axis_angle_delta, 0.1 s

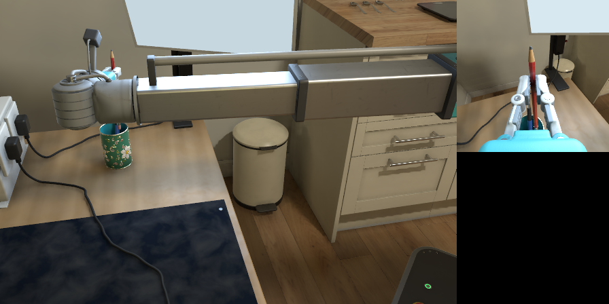R 888 459 985, 48 -87 -11, -88 -48 0, 6. Camera 226 1038 1329, 46 -71 -54, -84 -55 0

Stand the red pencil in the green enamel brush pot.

position: 0.0 0.0 -2.7; rotation: -0.87 -0.49 0.00 0.5; gripper: 0.0
